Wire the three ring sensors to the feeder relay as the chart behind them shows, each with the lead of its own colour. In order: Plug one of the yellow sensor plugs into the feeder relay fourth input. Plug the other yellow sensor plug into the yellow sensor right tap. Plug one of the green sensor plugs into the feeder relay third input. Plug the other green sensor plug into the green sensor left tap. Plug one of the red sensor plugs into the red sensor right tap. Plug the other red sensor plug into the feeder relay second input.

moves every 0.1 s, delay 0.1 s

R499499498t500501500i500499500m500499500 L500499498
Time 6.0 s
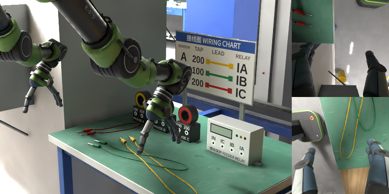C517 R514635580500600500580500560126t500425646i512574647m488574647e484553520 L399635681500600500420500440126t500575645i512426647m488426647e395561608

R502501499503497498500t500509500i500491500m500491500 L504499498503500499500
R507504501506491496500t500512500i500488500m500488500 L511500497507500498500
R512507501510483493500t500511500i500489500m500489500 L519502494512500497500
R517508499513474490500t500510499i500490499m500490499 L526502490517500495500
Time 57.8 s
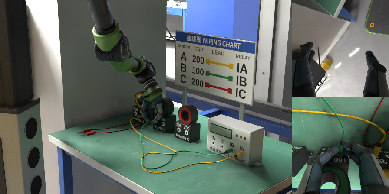C517 R511658699499600499425500566006t500489644i512512646m488511646e474568636 L370636674512592538471540413126t500575645i512426647m488426647e342572587

R504499504
R501499502
R499499500
R497499498
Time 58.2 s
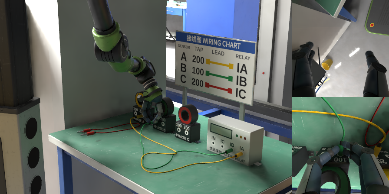C517 R511658699500600500425500566005t500490644i512512646m488511646e474568636 L370636674512592538471540413126t500575645i512426647m488426647e342572587

hold
hold
hold
hold
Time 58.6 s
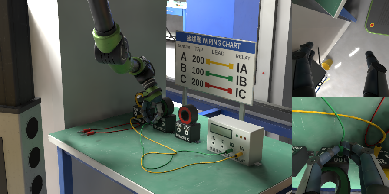C517 R511658699500600500425500566005t500489644i512512646m488511646e473569634 L371636674512592538471540413126t500575645i512426647m488426647e342572587

Rt500512494i500490496m500489495
Rt500499500i500500501m500500501
Rt500499500i500502500m500502500
Rt500498500i500503500m500503500
Ri500503499m500503499
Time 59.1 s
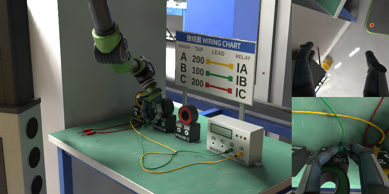C517 R511658699500600500425500566009t500487644i512513646m488513647e473569634 L371636674512592538471540413126t500575645i512426647m488426647e342571587

Rt500499500i500502500
hold
hold
R499494499500501500500t500494500i500504500m500505500
R497484497t500492501
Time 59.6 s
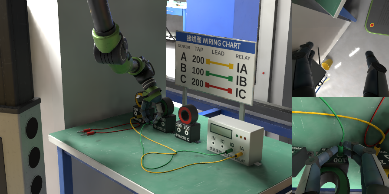C517 R510658699500600500425500566013t500485644i512516646m488515646e473569634 L371636674512592538471540413126t500575645i512426647m488426647e342571587

R494476496500506501500t500494501m500504501
R490474495502514502500i500502501
R486479496504524503500
R483487499507531505500
